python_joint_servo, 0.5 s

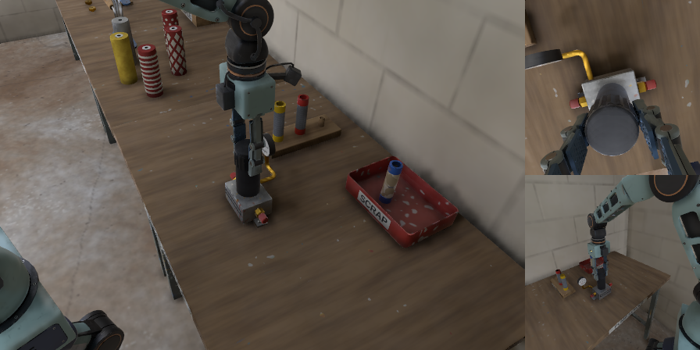R joints -22 26 -40 100 19 61 173, 505 -72 143, 0 0 -100, -29 -96 0, 53. Torso joints 298. Base. Camera 85 -510 662, 53 50 -68, 70 -72 2
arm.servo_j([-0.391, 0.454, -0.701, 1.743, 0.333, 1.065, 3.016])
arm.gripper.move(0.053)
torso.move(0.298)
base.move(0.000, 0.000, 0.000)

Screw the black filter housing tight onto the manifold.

arm.servo_j([-0.395, 0.455, -0.707, 1.745, 0.337, 1.062, 3.027])
arm.gripper.move(0.036)
